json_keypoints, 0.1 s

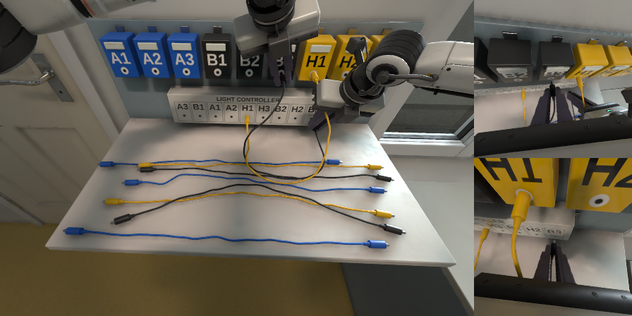R 614 -182 61, 50 11 -86, 2 -99 -12, 12. L 611 -70 192, 50 -26 -83, 2 -95 31, 12. Base. Camera 150 5 407, 69 4 -73, 6 -100 0
{"right": {"points": [554.3, -195.3, 163.9, 613.4, -165.8, 62.4, 614.0, -197.2, 58.6]}, "left": {"points": [551.4, -39.1, 290.7, 611.7, -85.5, 196.5, 611.2, -54.7, 186.6]}, "base": [0.0, 0.0, 0.000]}

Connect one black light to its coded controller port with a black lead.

{"right": {"points": [560.3, -194.9, 163.9, 619.5, -171.2, 61.7, 619.9, -191.1, 59.3]}, "left": {"points": [556.4, -38.8, 290.2, 617.4, -79.3, 194.6, 617.2, -60.2, 188.4]}}
